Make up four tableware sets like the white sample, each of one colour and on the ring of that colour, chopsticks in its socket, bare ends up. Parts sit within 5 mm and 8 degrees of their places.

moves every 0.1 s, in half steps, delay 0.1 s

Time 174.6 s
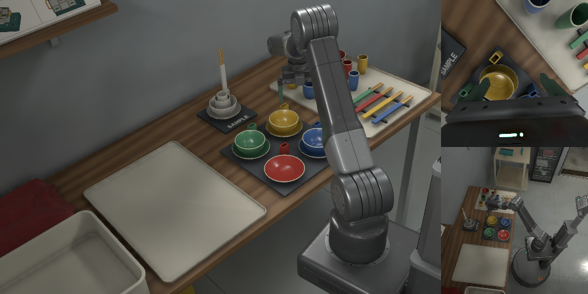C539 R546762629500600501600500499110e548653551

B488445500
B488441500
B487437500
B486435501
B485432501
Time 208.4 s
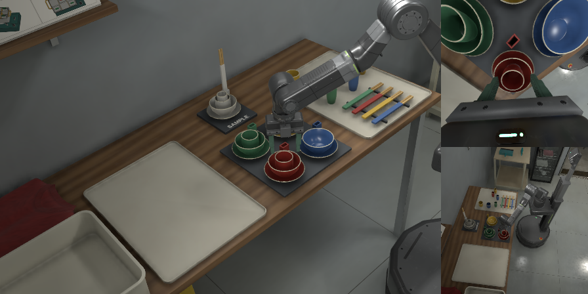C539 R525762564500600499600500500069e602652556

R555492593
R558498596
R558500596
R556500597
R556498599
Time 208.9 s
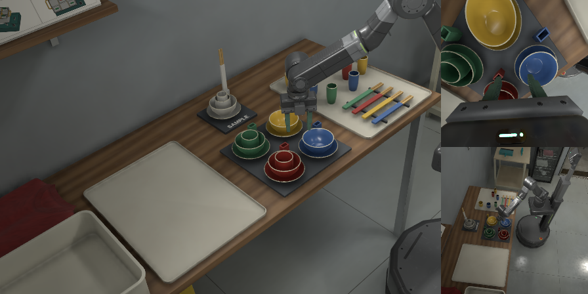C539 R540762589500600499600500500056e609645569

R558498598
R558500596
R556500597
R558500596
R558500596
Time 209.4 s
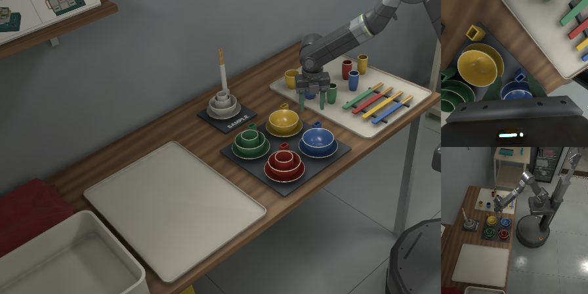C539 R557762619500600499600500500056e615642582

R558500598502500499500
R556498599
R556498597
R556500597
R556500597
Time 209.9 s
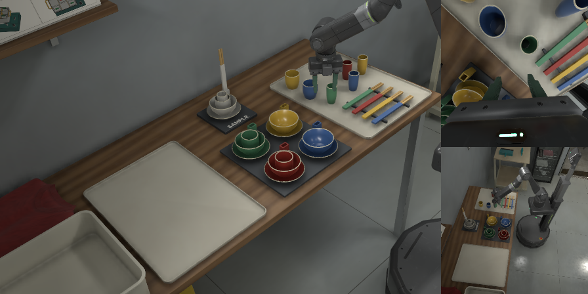C539 R572763645500600499600500500056e621642596

R558500596
R557500594
R555500595
R556500597
R556500597
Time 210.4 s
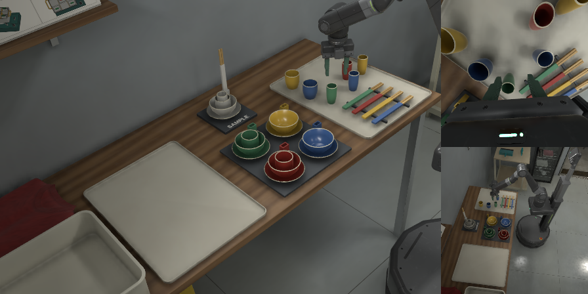C539 R585763669500600499600500500056e626645611

R555500593
R552500589
R545500575
R531498554
R518498528
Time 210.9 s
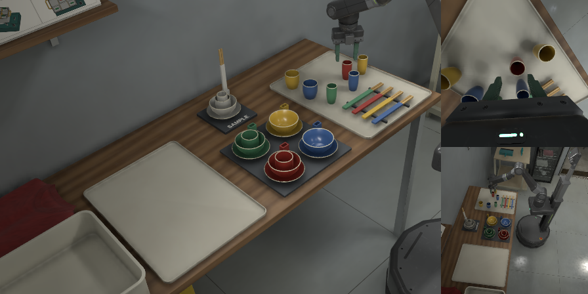C539 R598763691500600499600500500056e631650624

R507498511
hold
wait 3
R499498496
R498498494
hold
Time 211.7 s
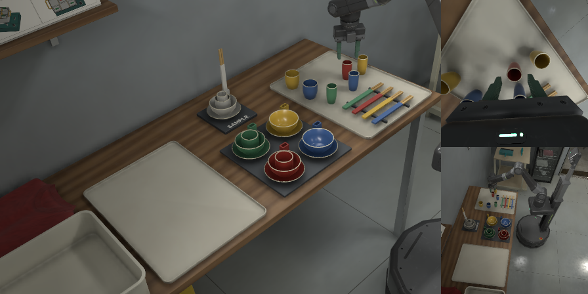C539 R598763692500600500600500500056e632651624

hold
hold
R500516500
R502532499
R502540499
R501534498
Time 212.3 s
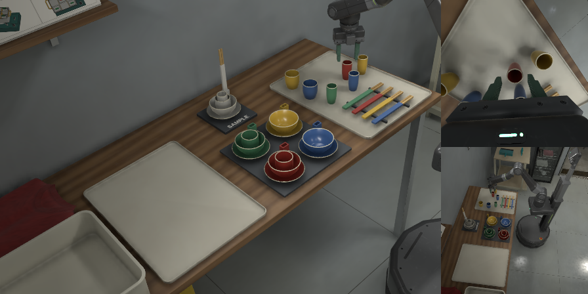C539 R598769692500600500600500500056e630653626

R501520498
R501506498
hold
R499498498502500499472
hold
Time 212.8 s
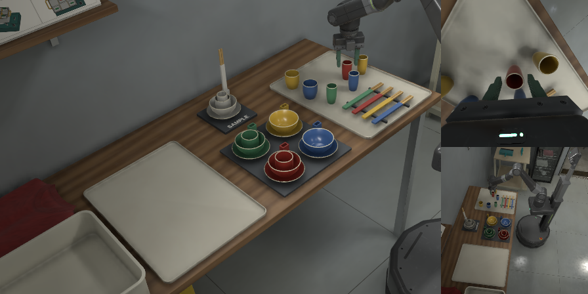C539 R598772692500600500600500500056e629655627

hold
hold
hold
hold
R501496498
R501482498
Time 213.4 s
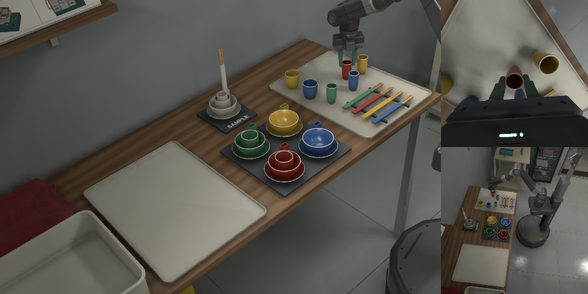C539 R598772692500600500600500500038e629655627

R501464496
R495440489
R487424475
R474428449
R461444426
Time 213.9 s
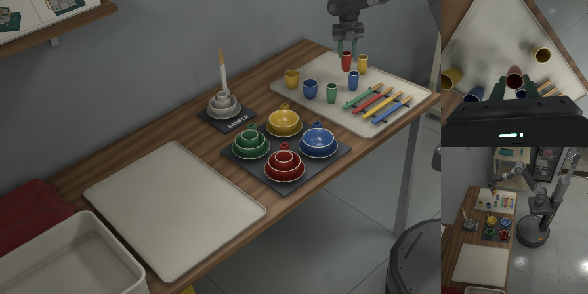C539 R595757686500600501600500500038e632646618

R451460414
R450472408
R449484406
R449490404
R449492404
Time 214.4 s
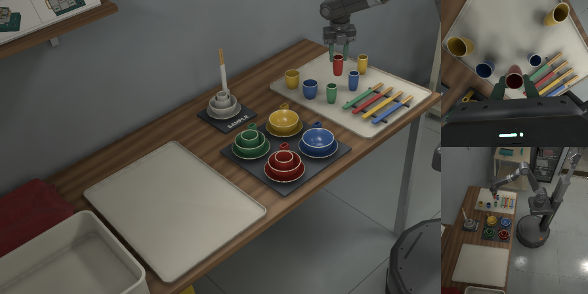C539 R581750662501600501600499500038e630639603

R449492406
R449494406
R449494406
R447494407
R449494406
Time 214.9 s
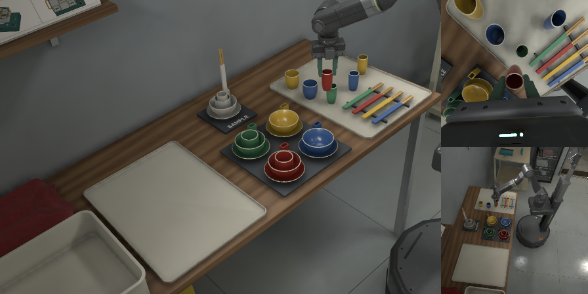C539 R565749634501600501600499500038e626636589

R449494406
R449494406
R449494406
R449496406
R449494406
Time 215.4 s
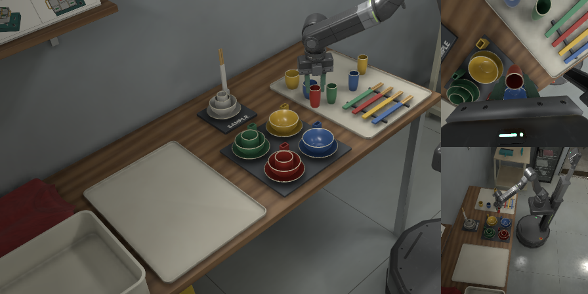C539 R551747609501600501600499500038e621636577

R450494408
R452494408
R449494406
R449494406
R450494408
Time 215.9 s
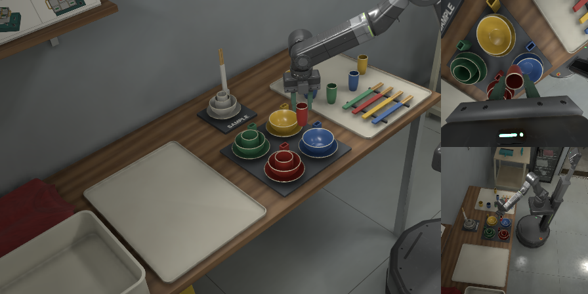C539 R538746586501600501600499500038e614640566

R452494408
R452494408
R453498411
R457504420
R472516445
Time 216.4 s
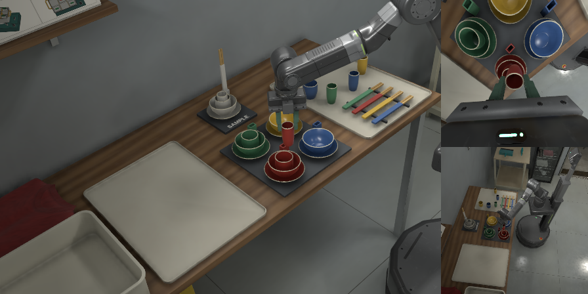C539 R524746561501600501600499500038e607647555

R488520472
R498514492
hold
hold
hold
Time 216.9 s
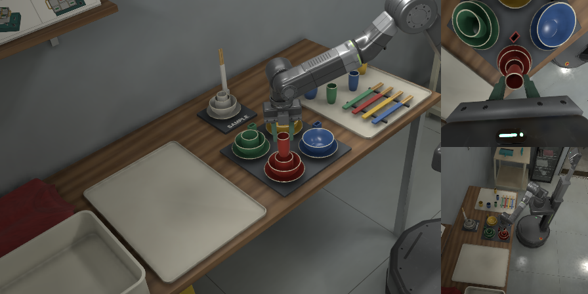C539 R522750558500600500600500500038e605649553

hold
hold
R505496503
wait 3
R502510499
R502524499
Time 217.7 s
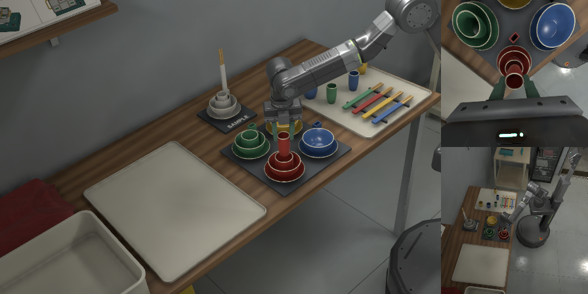C539 R522750558500600500600500500038e605649553

R502544499
R502556499499500502500
R502554499
R504542501
R504528501
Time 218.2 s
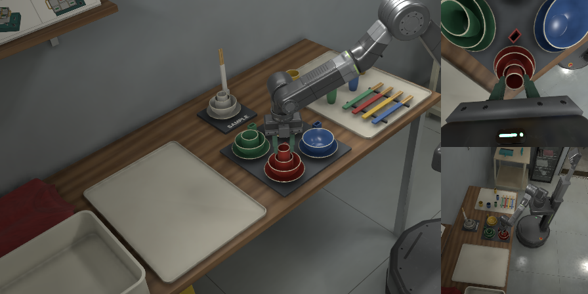C539 R522764558500600500600500500038e600654552

R502518499
R502508499
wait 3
R502496501500500500513
hold
hold
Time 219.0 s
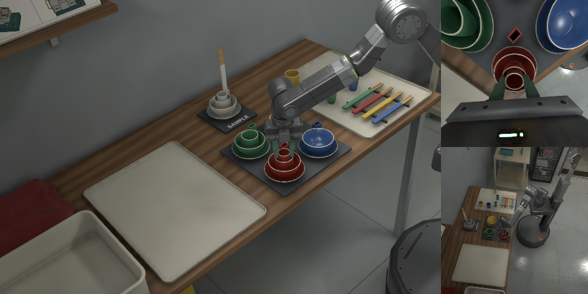C539 R522766558500600500600500500038e599655552

hold
hold
hold
R502496499
R502484499
R505468503
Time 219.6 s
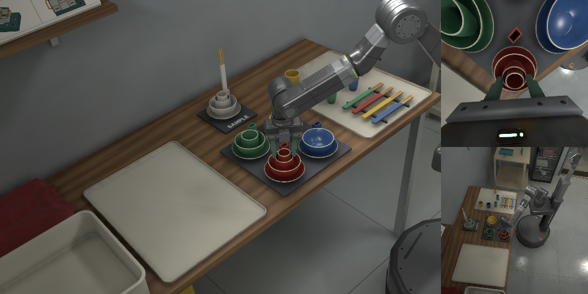C539 R522764558500600500600500500051e599655552

R512462513
R519466530500500500505
R532478556
R546490577
R554498589
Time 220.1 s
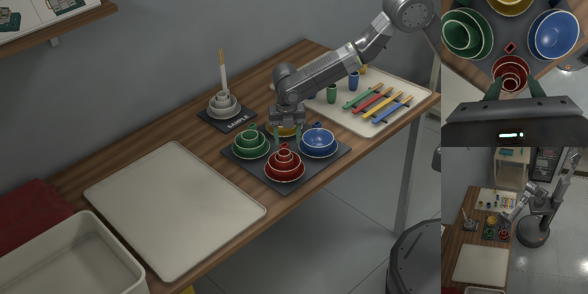C539 R529758569500600500600500500056e605648558

R555502593
R555504593
R555504593
R555504593
R555504593
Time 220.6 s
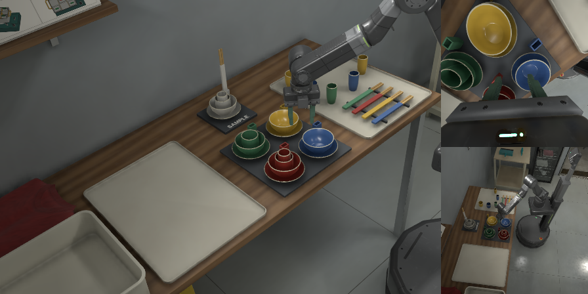C539 R543760594500600500600500500056e611643571

R554502591
R554504591
R555504593
R555502593
R555502593
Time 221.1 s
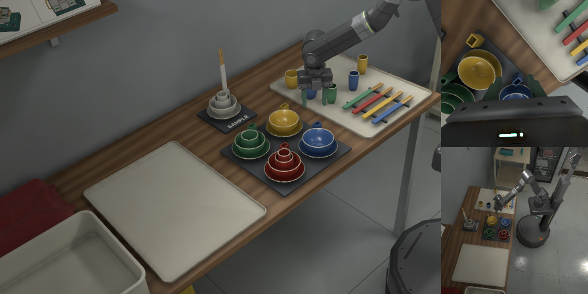C539 R557761619500600500600500500056e617641584

R555504593
R555504593
R552504591
R549504588
R547504578
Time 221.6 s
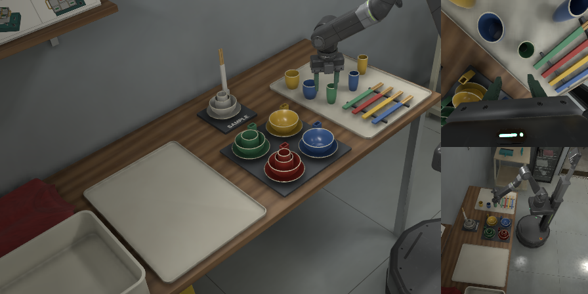C539 R571762645500600499600500500056e621642597

R537502558
R525500537
R511500518
hold
hold
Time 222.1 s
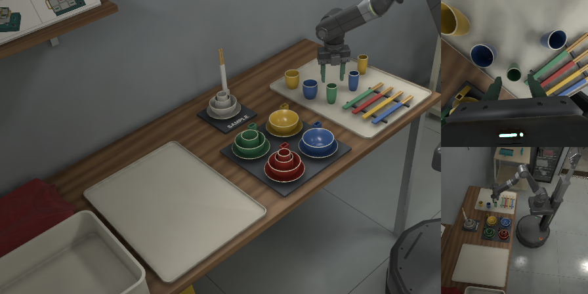C539 R577763654500600500600500500056e623643603

hold
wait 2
R499498498
hold
R501498498
hold
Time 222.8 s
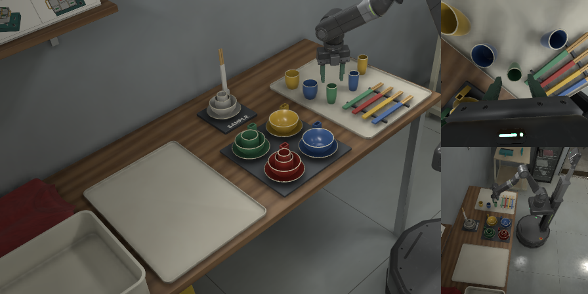C539 R577763654500600500600500500056e623643602

hold
R501516498
R501534498
R502542499
R502536499
R502520499
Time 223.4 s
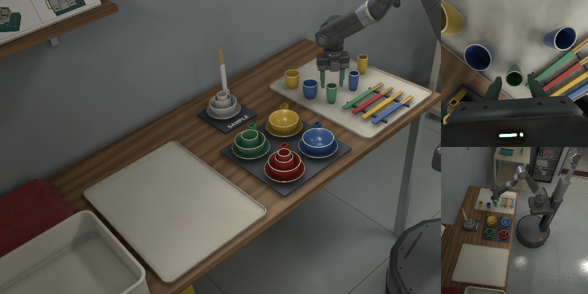C539 R577772654500600500600500500056e620646605

R501506498
hold
R502498499502500499472
R502498499
hold
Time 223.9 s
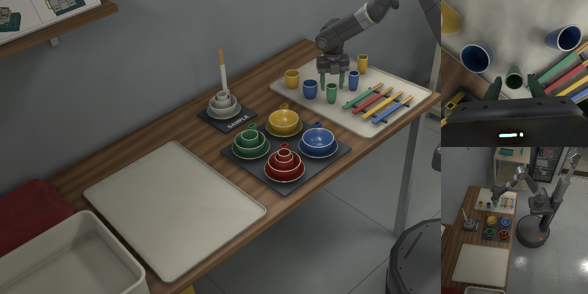C539 R577772654500600501600500500056e619647605

hold
hold
hold
R502496499
R502482499
R499464496
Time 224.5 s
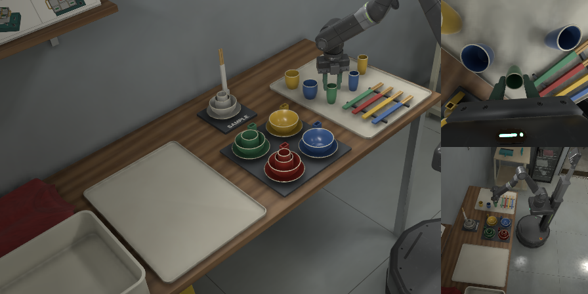C539 R577771654500600501600500500038e620646604

R484444486
R467434472
R445442453
R427458437
R417472432
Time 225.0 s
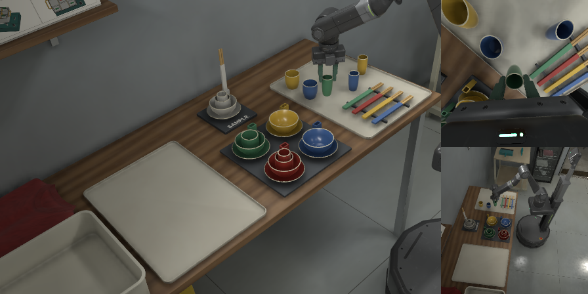C539 R567757646500600501600500500038e620641595

R416480430
R416484430
R416486430
R416484430
R416484430
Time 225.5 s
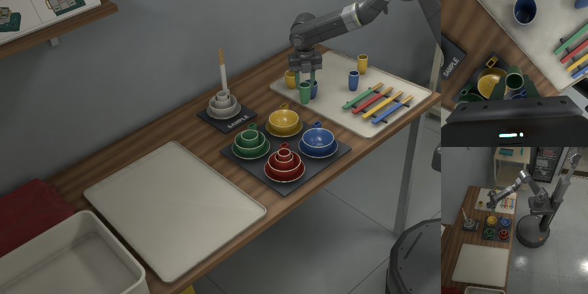C539 R544753627501600501600499500038e611646585

R416484430
R416486430
R417486432
R417486432
R419484431
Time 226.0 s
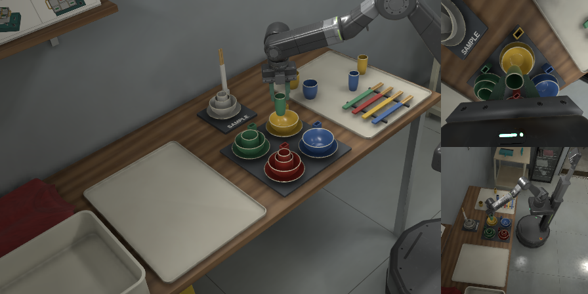C539 R520749608501600501600499500038e599655576

R419486431
R422490434
R430498441
R451508458
R475518478
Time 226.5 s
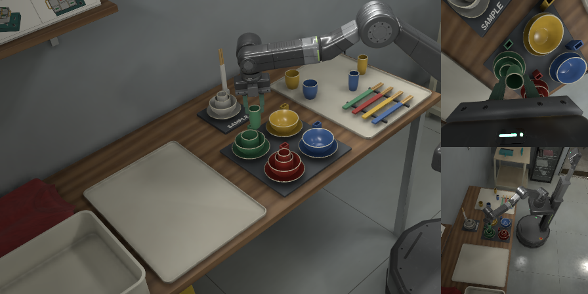C539 R499747591500600501600500500038e587671568

R492512494
R499502498
hold
hold
hold
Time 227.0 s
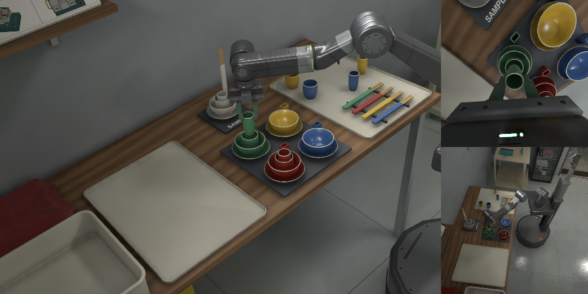C539 R497750589500600501600500500038e586673568

hold
R505498503
hold
hold
R502496501
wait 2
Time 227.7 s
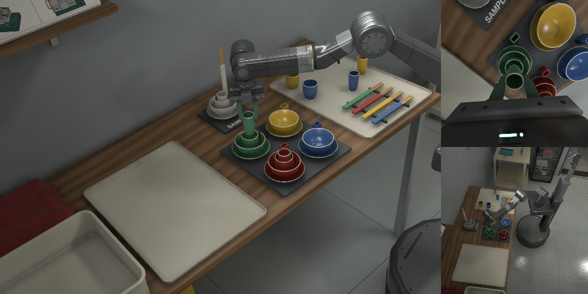C539 R497749589500600501600500500038e586673568

R502510501
R502524499
R502544499
R502554499498500501500
R502554499
R502542501
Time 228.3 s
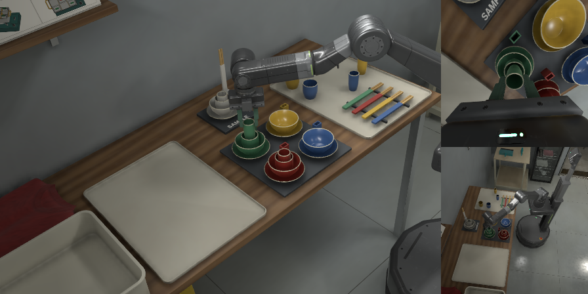C539 R497760589500600500600500500038e584677568

R504528499
R504516499
hold
R502500501
hold
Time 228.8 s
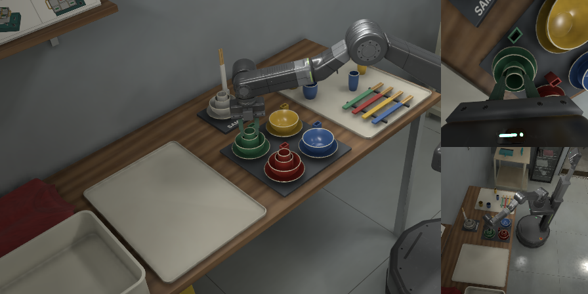C539 R497766589500600500600500500038e583679568

hold
R502498499500500500513
hold
hold
hold
R504496501
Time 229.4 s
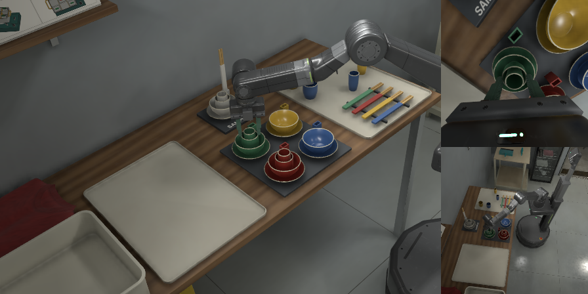C539 R497766589500600500600500500051e583679568

R504482501
R503468503
R508462514
R516466529500500500523
R529478554
